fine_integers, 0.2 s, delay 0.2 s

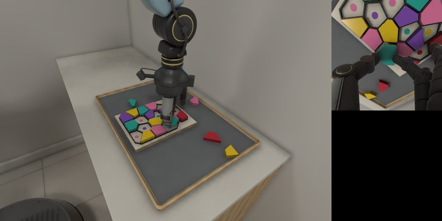R 729 -59 76, 0 0 -100, 64 77 0, 24, tips 0 -26 176, 30 96 176, 0 22 179, -30 95 176. Camera 509 -448 444, 37 70 -62, 89 -45 2
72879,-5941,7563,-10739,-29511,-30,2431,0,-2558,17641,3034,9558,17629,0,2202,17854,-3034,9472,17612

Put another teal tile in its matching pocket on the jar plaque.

72907,-5995,6003,-10723,-29512,-25,948,0,-1458,17236,3034,9546,17638,0,705,17255,-3034,9457,17617
